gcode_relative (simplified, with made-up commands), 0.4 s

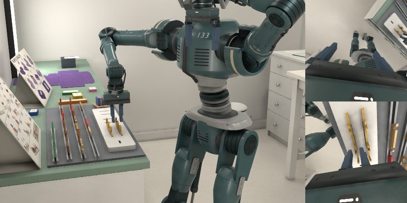R 295 -272 71, -1 1 -100, 92 -40 -1, 22. L 237 166 431, 0 0 -100, 0 -100 0, 110. Base. Camera 1205 1122 620, -60 -75 -27, -78 62 -1

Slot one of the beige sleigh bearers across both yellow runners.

T1 G91 G1 X60.4 Y-25.0 Z22.7
